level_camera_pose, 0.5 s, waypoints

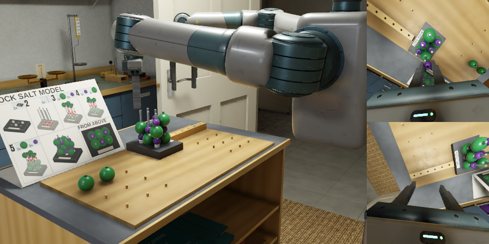R -3 288 1545, 0 100 0, -90 0 -44, 80. L -173 310 1333, 0 100 0, 10 0 -100, 24. Base. Camera 502, -1 27 96, 100 2 0
R499572636500600500410500456080 L457578583500600500510500400024 B500500500

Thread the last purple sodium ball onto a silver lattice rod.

L459576586500600500510500400020
